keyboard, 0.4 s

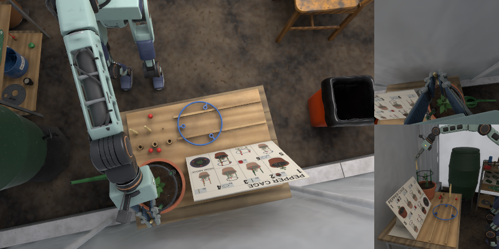R -97 704 -143, 19 76 -62, -95 -1 -30, 10. Base. Camera 1097, 0 99 17, 100 0 0

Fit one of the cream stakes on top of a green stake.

> f15 s2 x9
